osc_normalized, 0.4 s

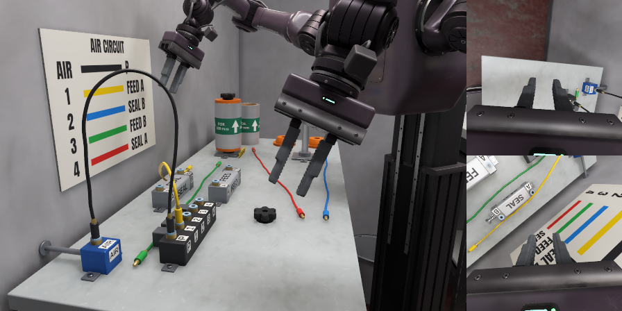R 492 -272 293, 45 12 -89, 79 42 45, 27. L 467 280 208, 45 -1 -89, 76 -53 39, 27. Base. Camera 700 656 356, -37 -89 -26, -92 38 -1

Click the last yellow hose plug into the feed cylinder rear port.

[0.006, 0.021, 0.000, 0.002, 0.000, 0.000, 0.50, 0.007, 0.023, -0.010, -0.005, 0.001, 0.000, 0.50, -0.102, -0.200, -0.101]
